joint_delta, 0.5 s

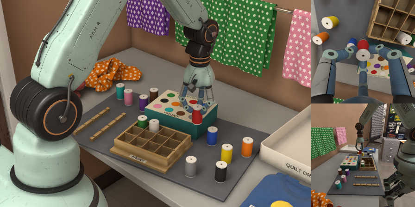R joints 5 26 106 0 40 -89, 469 -43 934, 1 -1 -100, 10 99 -1, 27, tips 0 -22 146, 19 11 146, -18 10 146. Torso joints 286. Base. Camera -447 -712 1603, 64 59 -50, 68 -74 0

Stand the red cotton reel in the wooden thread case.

R406482605481415609485t500510496i487493494m513493494
